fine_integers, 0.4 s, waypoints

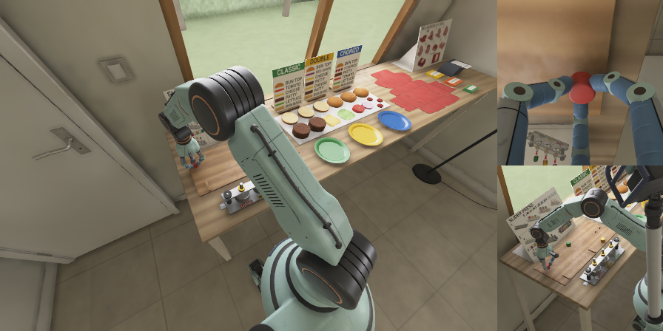R 554 164 51, 0 0 -100, 54 84 0, 21, tips 0 -16 145, 17 10 146, -16 11 147. Base. Head -30 55. Camera 35 174 670, 50 -29 -82, -50 -87 0
55357,16356,5110,8763,30168,-61,2089,0,-1635,14496,1695,1013,14575,-1611,1052,14651,0,0,0,-5244,9547

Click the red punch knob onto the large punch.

43621,10538,11417,8771,30175,-68,3619,0,1793,11929,-2559,-1476,10322,2708,-1624,10148,-3,10,-1,-5240,9546
